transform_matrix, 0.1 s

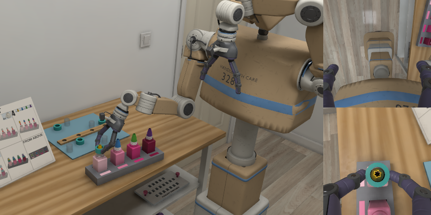R 479 -375 140, 53 -11 -84, -20 -98 0, 33, tips 0 -24 146, 0 25 146. L 283 19 509, 0 0 -100, 0 -100 0, 126, tips 0 75 146, 0 -74 147. Base. Camera 1281 675 973, -66 -61 -44, -70 71 7
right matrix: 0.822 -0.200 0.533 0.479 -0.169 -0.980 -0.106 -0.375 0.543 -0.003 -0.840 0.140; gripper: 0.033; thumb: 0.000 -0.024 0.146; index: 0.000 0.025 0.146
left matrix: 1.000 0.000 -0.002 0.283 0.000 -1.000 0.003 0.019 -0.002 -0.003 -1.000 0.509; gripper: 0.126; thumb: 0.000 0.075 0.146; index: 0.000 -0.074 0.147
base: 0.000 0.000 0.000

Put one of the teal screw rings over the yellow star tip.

right matrix: 0.822 -0.200 0.533 0.479 -0.169 -0.980 -0.107 -0.375 0.543 -0.003 -0.839 0.139; gripper: 0.018; thumb: 0.000 -0.016 0.143; index: 0.000 0.012 0.143
